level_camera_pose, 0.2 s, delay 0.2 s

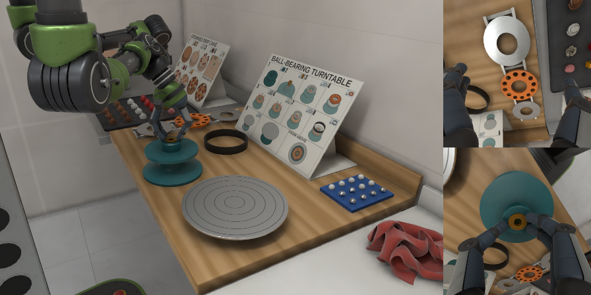R -140 404 884, -4 100 1, -98 -4 17, 29, tips 0 -24 145, 12 22 147, -12 22 147. L -214 385 1207, 0 100 -1, -15 1 99, 126, tips 0 86 139, 12 -85 140, -12 -85 140. Base. Camera 522, 0 45 89, 100 0 0
R465601471496600501402496517029t500500500i500500500m500500500 L447596552500600499485501599126t500500500i500500500m500500500 B500500500

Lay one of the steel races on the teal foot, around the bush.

R475594468496600501402496517045t500492500i500508500m500508500 L439616543501600499490501600126t500500499
